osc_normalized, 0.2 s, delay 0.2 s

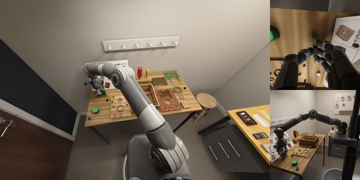R 642 442 74, 4 0 -100, 100 5 4, 7, tips 0 -15 175, 30 9 177, 0 15 178, -30 9 178. Base. Head -5 50. Camera 16 150 823, 63 -6 -77, -9 -100 0

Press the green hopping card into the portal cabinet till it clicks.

[-0.021, -0.092, 0.190, -0.014, 0.000, 0.002, 1.00, 0.000, 0.000, 0.000, 0.000, 0.000, 0.000, 0.000, 0.000, 0.000, 0.000, 0.000, 0.000, 0.000, 0.000, 0.000, 0.000, 0.000]
